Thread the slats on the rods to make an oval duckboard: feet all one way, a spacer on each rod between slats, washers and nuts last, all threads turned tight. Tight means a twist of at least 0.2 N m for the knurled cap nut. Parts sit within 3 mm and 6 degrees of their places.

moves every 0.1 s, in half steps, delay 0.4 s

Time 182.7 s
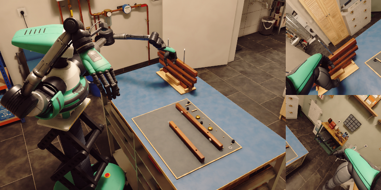C536 R460632439499600501570501429096t515488623i521606624m504606625r487607622l472604602e384640435 L534727642505599491409501459021t515479625i515430626m506456575r490460566l479461560e431684666

L525556409486506494500t500502501i499496501m500500502r500500501l500500501
L528558421487506496500t500501501e542522471
L536560440487506496500
L546560459489506494500i500499500
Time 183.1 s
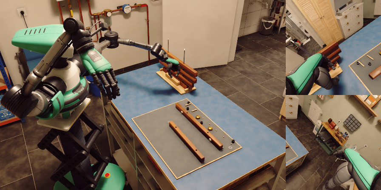C536 R459632439499600501570501429096t515488623i521606624m504606625r487607622l472604602e384640435 L539739621507598482407500463012t515473624i516436625m506457573r490459565l479460559e439689662

L552564484489506494500
L554560502489506494500
L545546514490504496500
L533530515
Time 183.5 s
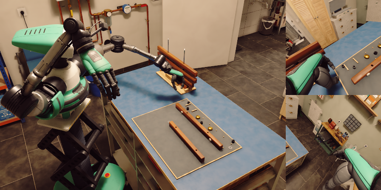C536 R459632439499600501570501429096t515488623i521606624m504606625r487607622l472604602e384640435 L547751605509596472405500468014t515474625i515434625m506457574r490459566l478461560e448694655

L517514511497500497500
L507504504
hold
hold
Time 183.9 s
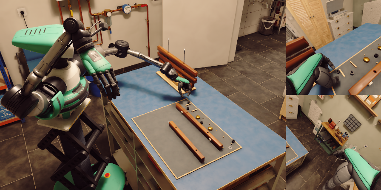C536 R460632439499600501570501429096t515488623i521606624m504606625r487607622l472604602e384640436 L556762605510593465404500471014t515474625i515434625m506457575r490459566l478461560e453699650

hold
L504510499
L508522494
L513536490
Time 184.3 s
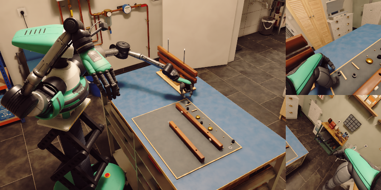C536 R459632439499600501570501429096t515488623i521606624m504606625r487607622l472604602e384640435 L558764606511593465404501471014t515474625i515434625m506457575r490459566l478461560e453699649

L515544490
L511540494501500501500
L506526497
L500512500500500500500
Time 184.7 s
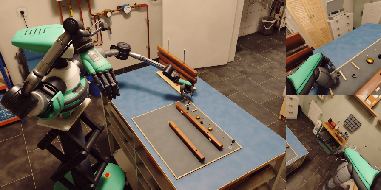C536 R459632439499600501570501429096t515488623i521606624m504606625r487607622l472604602e384640435 L560768605511593465404501471014t515474625i515434625m506457575r490459566l478461560e455701647

hold
hold
hold
hold
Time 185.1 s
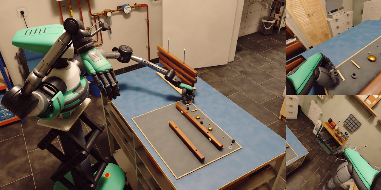C536 R460632439499600501570501429096t515488623i521606624m504606625r487607622l472604602e384640435 L561774604510593465404500472014t515474625i515434625m506457575r490459566l478461560e457704644

L499500499
hold
L497500497
hold
Lt500494499i500504500
hold
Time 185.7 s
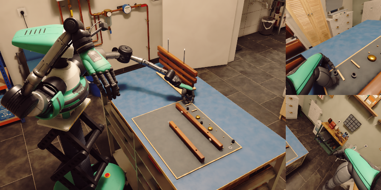C536 R460632439499600501570501429096t515488623i521606624m504606625r487607622l472604602e384640436 L561774604511593465404500472013t515473625i515434625m506457575r490459566l478461560e457704644

Lt500494500i500504500
Li500505500
Lt499497500
Lt500495500i501505500
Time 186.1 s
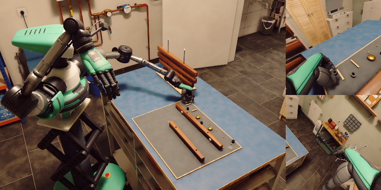C536 R459632439499600501570501429096t515488623i521606624m504606625r487607622l472604602e384640435 L560774604511593465404500472010t515471624i515435625m506457575r490459566l478461560e457704644

Lt500496499i501503499m500500499
Lt501493497i501507497m500500497r500500497l501500497
hold
Lt501491498i501508498m500500497r500500497
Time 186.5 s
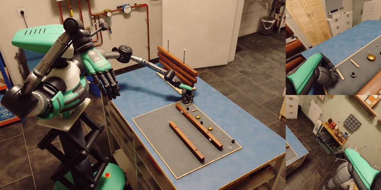C536 R459632439499600501570501429096t515488623i521606624m504606625r487607622l472604602e384640435 L560774604511593465404500472004t515467625i515439626m506457575r490459566l478461560e457704644

Lt500492499i501506499m500500497r500500497l500500498
Lt500494499i501505499m500500497l500500498
Lt500495499m500500497r500499498
Ll500499499
